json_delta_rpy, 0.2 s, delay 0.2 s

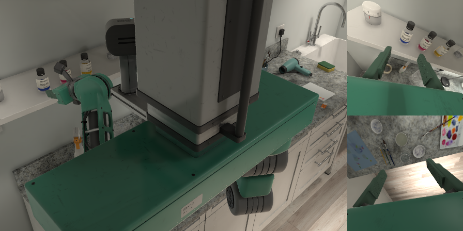R 434 -525 349, 0 0 -100, 0 -100 0, 104. L 622 -30 567, 92 0 -39, 4 -99 10, 66. Base. Camera -376 415 1198, 59 -56 -58, -68 -73 1

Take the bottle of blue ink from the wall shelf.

{"left": {"position": {"x": 3.8, "y": -0.4, "z": 1.6}, "rotation": {"roll": 0.5, "pitch": -0.5, "yaw": -0.2}}}
